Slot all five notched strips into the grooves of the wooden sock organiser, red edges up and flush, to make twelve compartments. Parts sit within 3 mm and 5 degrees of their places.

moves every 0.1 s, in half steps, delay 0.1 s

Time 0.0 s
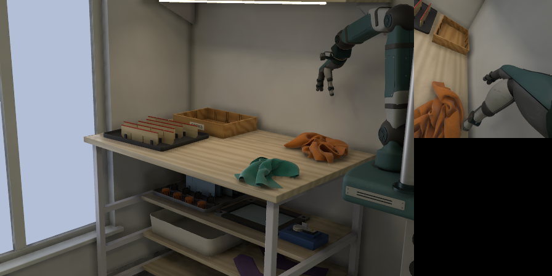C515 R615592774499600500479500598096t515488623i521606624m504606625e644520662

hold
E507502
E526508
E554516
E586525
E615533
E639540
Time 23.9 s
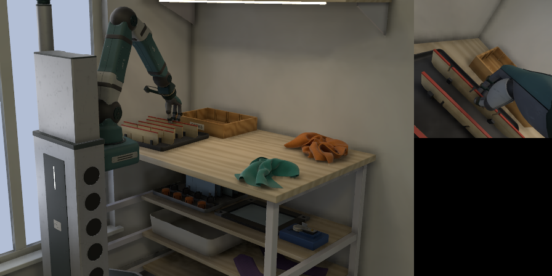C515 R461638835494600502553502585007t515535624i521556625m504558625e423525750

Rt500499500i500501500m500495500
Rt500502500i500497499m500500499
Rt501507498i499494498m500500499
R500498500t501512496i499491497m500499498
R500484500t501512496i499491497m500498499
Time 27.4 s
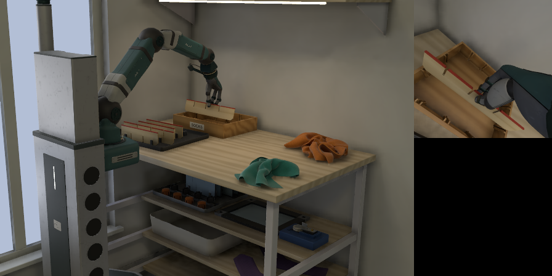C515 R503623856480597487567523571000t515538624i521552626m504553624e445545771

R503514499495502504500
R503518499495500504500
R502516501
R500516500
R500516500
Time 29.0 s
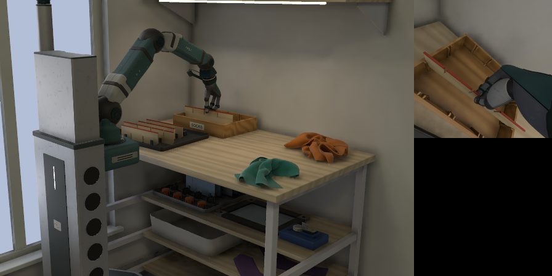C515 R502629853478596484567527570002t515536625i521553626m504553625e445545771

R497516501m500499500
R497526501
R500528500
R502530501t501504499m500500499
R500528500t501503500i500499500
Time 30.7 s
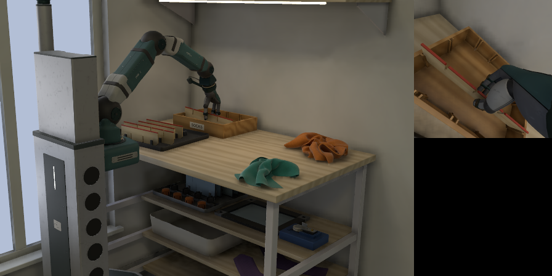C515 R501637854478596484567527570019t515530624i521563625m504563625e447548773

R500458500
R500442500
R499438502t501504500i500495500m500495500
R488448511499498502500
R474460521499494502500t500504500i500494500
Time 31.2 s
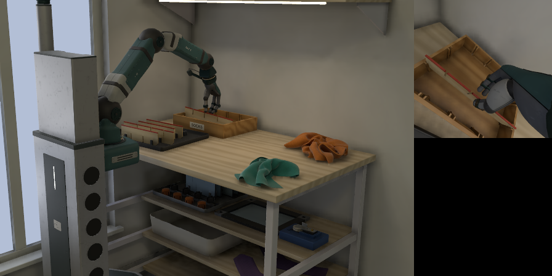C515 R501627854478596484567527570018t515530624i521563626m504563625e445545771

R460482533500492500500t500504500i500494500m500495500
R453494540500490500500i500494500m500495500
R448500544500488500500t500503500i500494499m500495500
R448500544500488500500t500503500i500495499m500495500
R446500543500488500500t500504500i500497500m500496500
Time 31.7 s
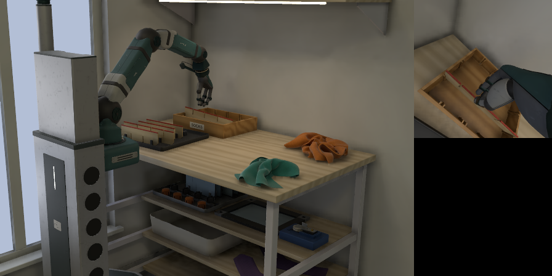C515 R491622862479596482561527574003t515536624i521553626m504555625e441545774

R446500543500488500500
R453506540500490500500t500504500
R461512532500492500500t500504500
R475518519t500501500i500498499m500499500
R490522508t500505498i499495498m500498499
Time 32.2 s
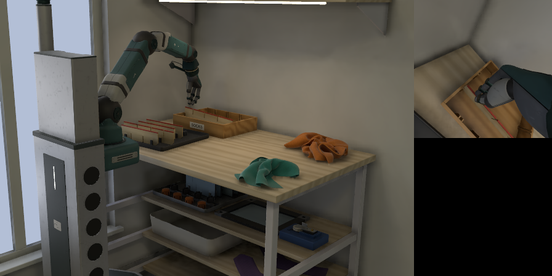C515 R479623872480596480553528580000t515540624i521551626m504551625e438549780

R499522502t501509496i499493497m500497498
R500518500t500504499i500497499m500499500
R498518499t501503499
R500518500
R500518500i499497499
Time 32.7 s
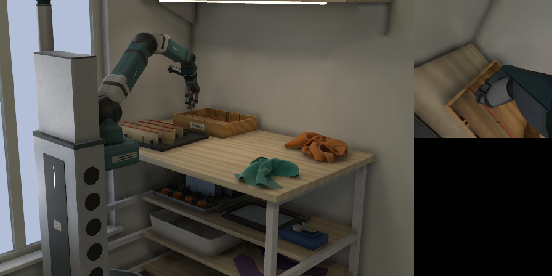C515 R478628873480596480553528580000t515541624i522551626m504550625e437550781

R500518500
R500516500
R500516500
hold
hold
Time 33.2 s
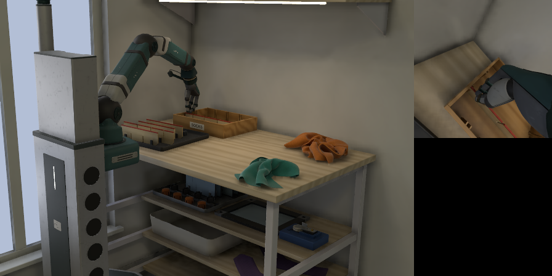C515 R478633873480596480553528580000t515541624i521551626m504549625e438551782

hold
R501480498t501503499i500498499
R498458496498496499500t500500499i500502500m500503500
R487446484489478498500t500494500i501508500m500510500
R476454471479458495500t500490500i500512500m500513500
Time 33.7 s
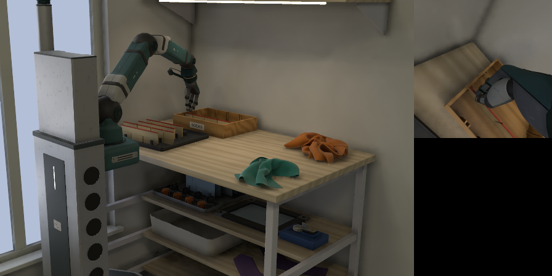C515 R478629873481596480552528581000t515540624i521551625m504550625e437550781

R468472461475442495500i500511500m500511500
R465492456471436497500t500494501
R462502452470434498500
R462504452473432501500
R461504451473432504500
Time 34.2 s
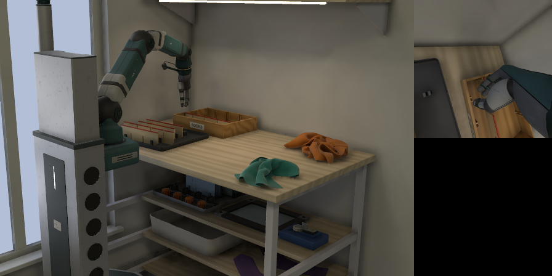C515 R471623862501589454511545588018t515530624i521563625m504563625e434548780

R462504450474432506500
R462506450474432509500
R462506450476432510500
R463504448477432513500
R463504448478432514500
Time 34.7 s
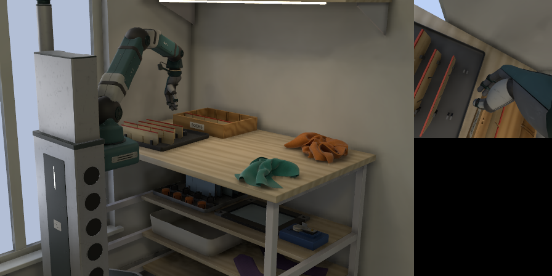C515 R461624847532578446454563562019t515530625i521563625m504563625e429544779

R464504446479432517500
R465502445479432520500
R465504445478432521500
R465502445479434524500
R468502444479436527500
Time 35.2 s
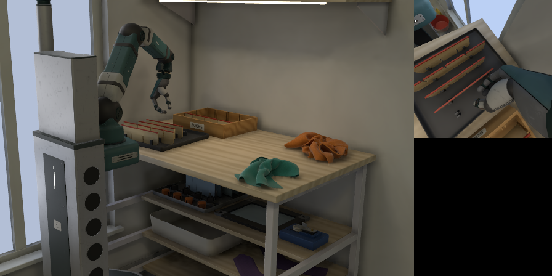C515 R452624834550576458420559510019t515530625i521563625m504563625e425540775

R468502444482436529500
R470502445483438532500
R470502445482438534500
R470502445482440536500
R471502446483442539500
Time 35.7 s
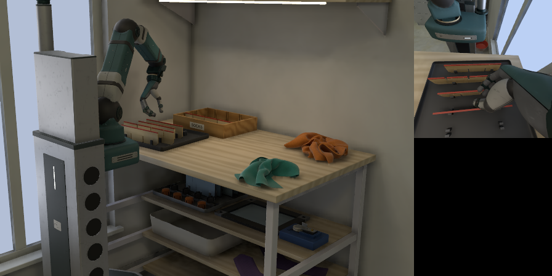C515 R444625821548583473416536459019t515530625i521563625m504563625e421536772

R475502449484446540500
R477500453486452539500
R482500463487462533500
R487500474491474523500
R495502487497486512500
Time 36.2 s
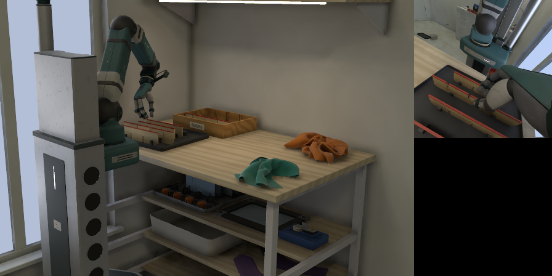C515 R437625809528594480438503422019t515530625i521563625m504563625e419534768

R499500494
hold
hold
R502518501
R503534499498502499500
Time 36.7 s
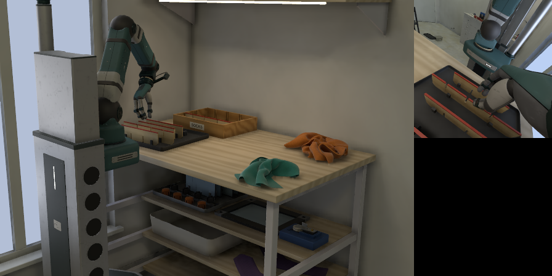C515 R436626808524595481443498418019t515530625i521563625m504563625e419534769

R503546499
R503546499500500500500t500507500i500495500m500495500
R502540501
R500532500t500507500i500495500m500495500
R500518500t500506500i500494500m500495500
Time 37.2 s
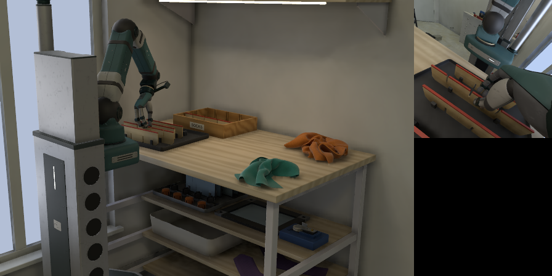C515 R436637808524595480442497419009t515535625i521559626m504559625e420537774

Rt500506500i500495500m500495500
Rt500506500i500494500m500495500
Rt500502499i500499499m500495500
Rt501506498i500496498m500499499
Rt501511496i499494497m500498498
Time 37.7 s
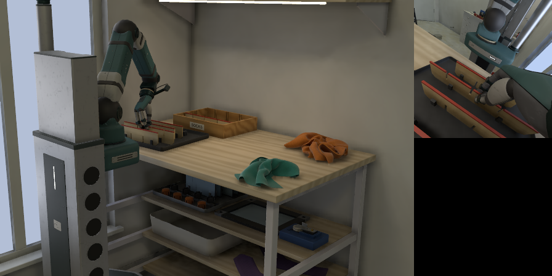C515 R436638808524595480442498419001t515539626i521555626m504555626e421538774

R500498500t502515495i499492497m500498498
R500486500t501512496i499493498
R500470500t501510497
R500458500t501509497i500494498
R500450500t501508497
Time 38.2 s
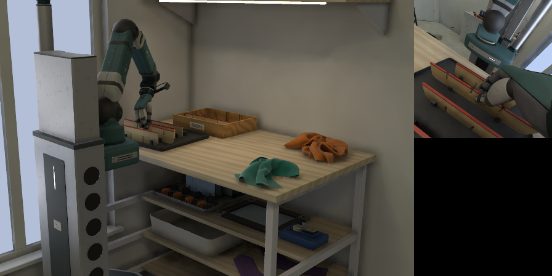C515 R436635808524595480442498419000t515540625i521555626m504555625e420537772

R500440500
R500434500i500495498
R500444500m500498499
R500462500t501508498
R500482500i499496499
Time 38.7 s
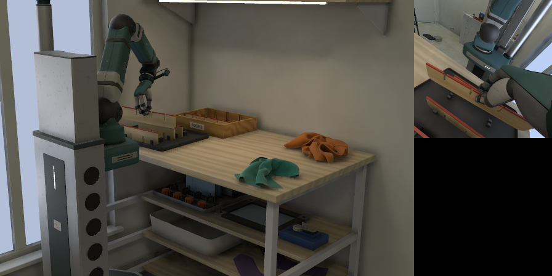C515 R436621808524595480442498418000t515540625i522555625m504555625e419532766

hold
hold
R500500500i500495498
R500496500
R505478503501504496500
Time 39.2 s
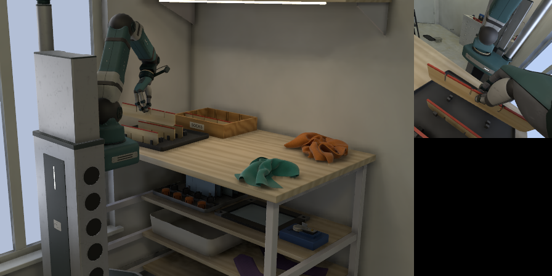C515 R436618808524595480442498419000t515540625i521555626m504555625e418532765

R510460510504512491500
R525454524508528478500
R538456540514544466500
R545468551517554461500
R547476552517556461500
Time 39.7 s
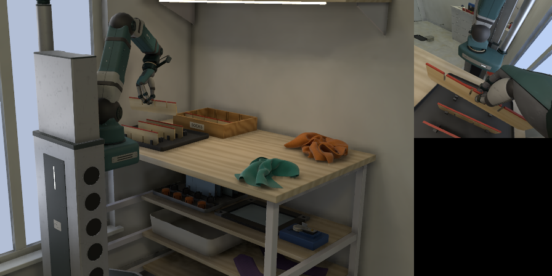C515 R443608814537591479425515435000t515540625i522555626m504555626e420531764

R547482552518558464500
R549482553518560466500
R549484553519562469500
R549486553519562469500
R549488553519562472500
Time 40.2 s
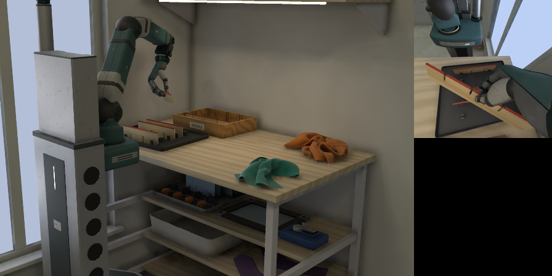C515 R456603827550581468413548486000t515540625i522555626m504555626e426535769

R550488554520562475500
R551490552521564476500
R551494552522564479500
R551496552522564481500
R554498552524566483500
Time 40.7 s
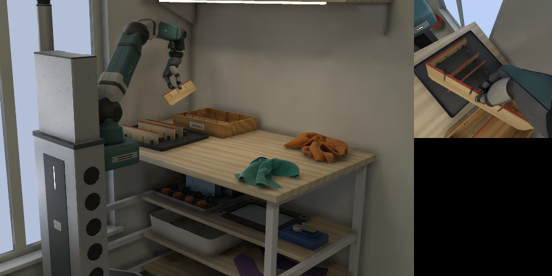C515 R468600839545577455431562538000t515540625i522555626m504555626e431540773

R555502550525566485500
R555504550525566488500
R555506550527564489500t500507498m501496498
R556508548530564492500
R555510547531564494500
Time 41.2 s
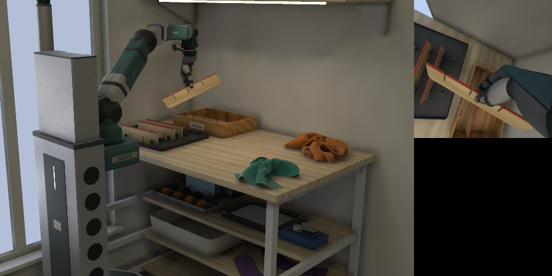C515 R482601852524583450475555580000t515540625i522555625m504555625e438547778

R555514547531564497500
R556516546533564498500
R556516546533564501500
R557514544535562502500
R554518545537560503500
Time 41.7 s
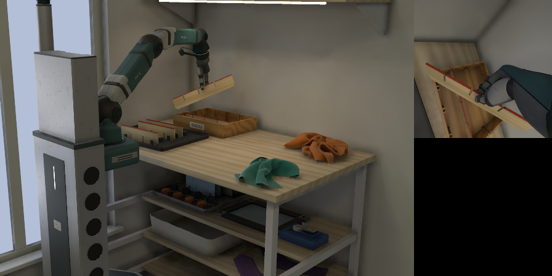C515 R497605867498596471534528590000t515540625i522555625m505555625e445553780

R550526540537556506500
R545536533533548505500
R529548518522528503500
R516558499
R511560484501502498500
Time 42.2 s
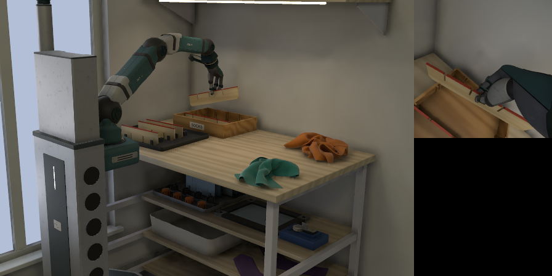C515 R507614876488599499566509574000t515540625i522555625m505555625e447554779

R515558479
R511550481498500499500t501508497i499496499m500497498
R506538485
R504508491
R502478497
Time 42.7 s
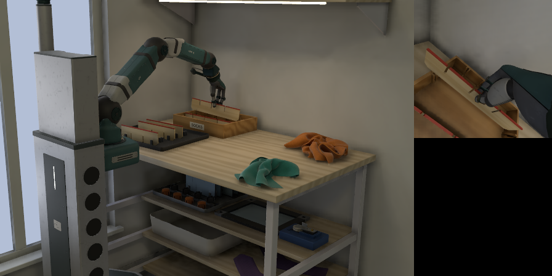C515 R510626871489599498567509574000t515540625i521555626m505555625e448554778

R501462498
R500464500
R500478500
hold
hold
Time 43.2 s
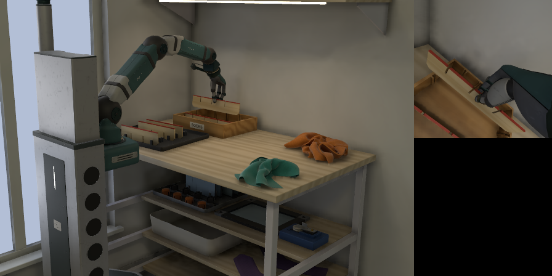C515 R510620871489599498567509574000t515540625i521555626m505555625e448553777

hold
R502502494503498495500t502511497i500493498m500497499
R503504488508498491500t502513496i500492497m500496499
R505506482512500489500
R506508480513500487500t502513495i499492497m500495498
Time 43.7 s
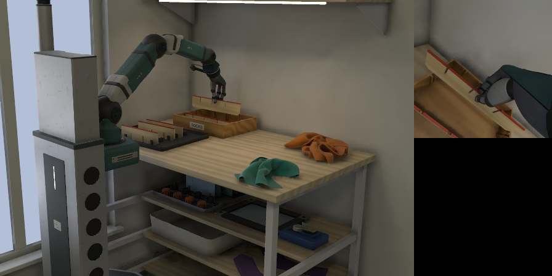C515 R510620870493600502566503575000t515540625i521555626m505555625e446548774

R506508480515500486500
R505508479515500486500
R505508482512500489500
R505506486508500491500
R503504492506500495500
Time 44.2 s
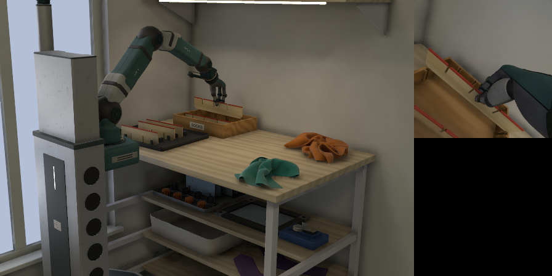C515 R512623865504599514566487574000t515541624i521555626m504555625e444542769

hold
R500500500500500500500
hold
hold
R503498502496500502500
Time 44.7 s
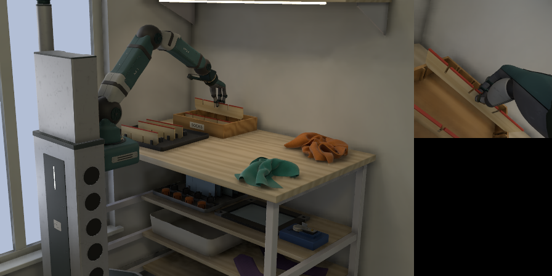C515 R513623865506599515565485574000t515541624i521555626m504555625e444542768

R505498503491500506500
R505498506489500509500
R505496506489500509500
R505496506489500509500
R507498505489500509500
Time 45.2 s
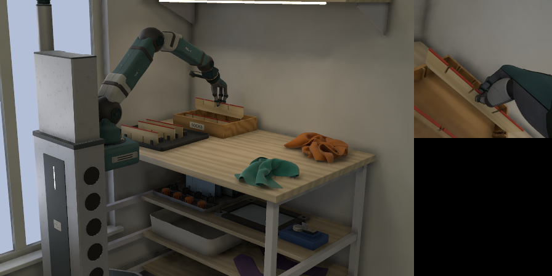C515 R513623866500600508566493575000t515541624i521555626m504555625e445545771

R505498506489500509500
R504498505489500509500
R504498505490500508500
R505496503494500505500
R502498501495500504500
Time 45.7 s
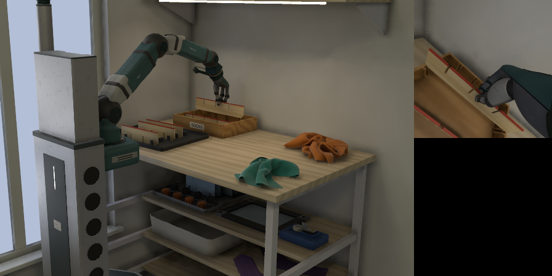C515 R514622867492600498566507575000t515541624i521555626m504555625e449551775

R500498500499500502500
hold
hold
R500508500501500498500
R500516500
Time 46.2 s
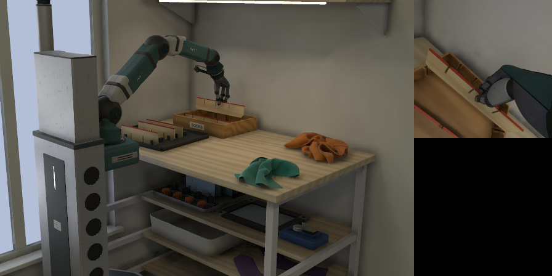C515 R515622867491600496566509575000t515541624i521555626m504555625e449552776

R500518500501500498500
R500518500
R500518500
R500516500
R500510500
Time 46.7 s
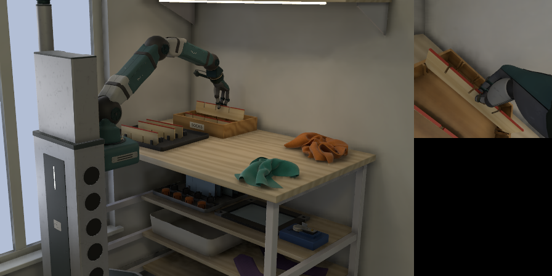C515 R515627867492600497566507575000t515541624i521555626m504555625e450553776

hold
hold
R496502495
R494502491
R495502494
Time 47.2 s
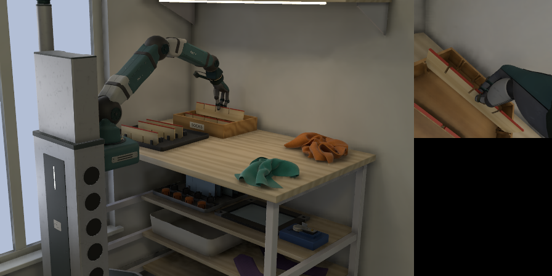C515 R514628866492600497566507575000t515541624i521555626m504555625e449552776

R497504498t501512496i500491496
hold
hold
hold
R500508500
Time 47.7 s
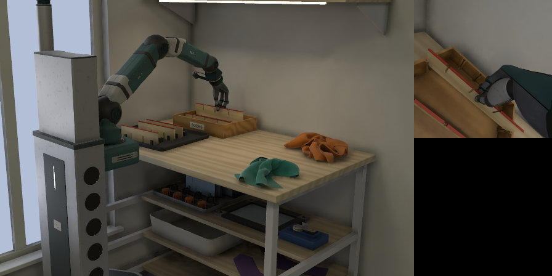C515 R513629866492600497566507575000t515540625i522554625m505554625e449552775

R500518500
R500528500
R500530500
R500530500
R500526500t501510497i499494498m500498499
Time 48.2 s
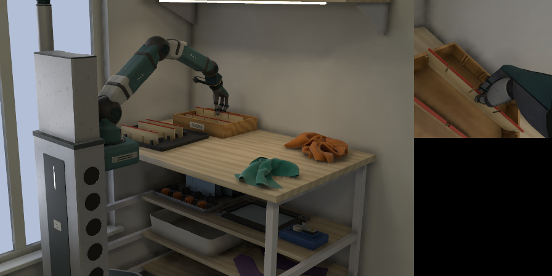C515 R514635866492600497566508575000t515540625i522554625m505554625e450554777

R500514500t500503499i500498500m500499500
Rt500499500i500501500m500501500
R500500500t500497500i500503500m500503500
Rt500495500i500505500m500505500
Rt500490499i500510499m500510500
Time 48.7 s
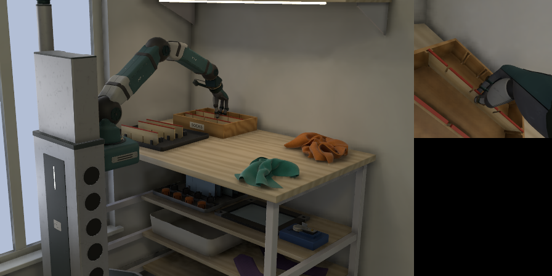C515 R514637866492600497566507575004t515537625i522556625m504556625e450554777

Rt500492499i500506500m500506500
Rt500496499i499504500
hold
hold
R500480500
R498460499
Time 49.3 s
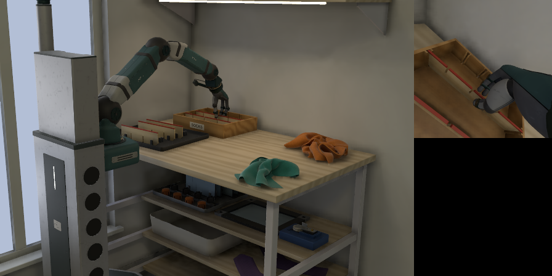C515 R514637866492600497566507575018t515530624i521564625m504563625e450554777

R488440492
R472434484500498500500
R448450467501498498500
R428474453503496499500
R415494447502496501500
